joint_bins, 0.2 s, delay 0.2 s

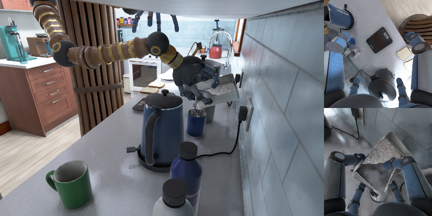R joints -5 56 -49 62 66 -61 84, 801 320 181, 14 74 -65, 79 -48 -38, 105, tips 0 -62 178, 32 0 171, 1 63 179, -62 0 179. L joints -62 100 67 147 -101 -100 -33, 442 246 402, 23 -13 -96, -60 -80 -3, 195, tips 0 110 179, 110 0 179, 0 -110 179, -110 0 179. Torso joints 471. Camera 1360 -172 434, -81 41 -43, 45 90 1

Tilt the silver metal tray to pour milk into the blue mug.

128 128 128 128 128 128 128 118 128 128 128 128 128 128 128 128 128 128 128 128 128 128 128 128 128 128 128 255 128 128 128 128 128 128 128 128 128 128 128 128 128
